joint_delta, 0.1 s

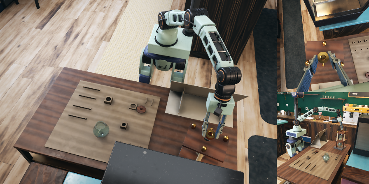R joints -30 50 -7 47 -2 66 22, 697 307 1150, 32 2 -95, 9 -100 0, 42. Torso joints 444. Base. Camera 1271 115 2060, -61 -14 -78, -25 97 1

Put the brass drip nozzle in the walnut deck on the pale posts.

R495481498540497470504490
